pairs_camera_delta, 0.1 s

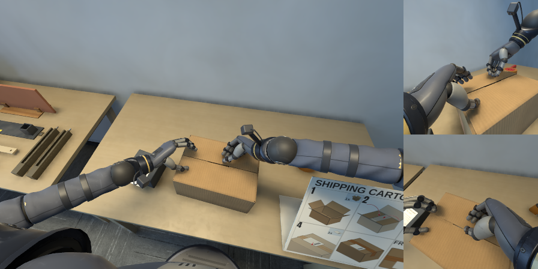R 85 78 653, -63 56 54, 12 -61 78, 14, tips 15 32 124, 21 61 125, 4 61 125, -12 62 122, -27 64 109. L -44 85 649, 74 34 58, -36 93 -8, 56, tips 15 -13 124, 21 -84 125, 4 -85 125, -13 -85 122, -28 -87 109. Base. Head 12 53. Camera 733, 0 -61 -79

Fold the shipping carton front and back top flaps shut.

R: position x=+1 y=+1 z=+2 rotation rx=-0.2 ry=+0.2 rz=+0.1 grip=+1 thumb thumb_x=+0 thumb_y=-1 thumb_z=+0 middle middle_x=+0 middle_y=+0 middle_z=+0 ring ring_x=+0 ring_y=+1 ring_z=+1 little little_x=+0 little_y=+0 little_z=+0 | L: position x=-1 y=+3 z=+1 rotation rx=+0.1 ry=-0.1 rz=+0.2 grip=+13 thumb thumb_x=-8 thumb_y=+12 thumb_z=-1 middle middle_x=+0 middle_y=+0 middle_z=+0 ring ring_x=+0 ring_y=+0 ring_z=+0 little little_x=+0 little_y=+0 little_z=-1 | base forward=+0 left=+0 turn_left=+0.0
